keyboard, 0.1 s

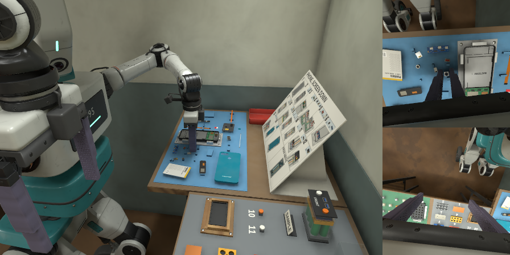R -192 283 282, 0 100 0, 14 0 99, 128. L -11 554 834, 0 100 0, 9 0 100, 18. Base. Camera 568, -2 49 87, 100 3 0

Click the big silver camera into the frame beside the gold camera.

L> x7
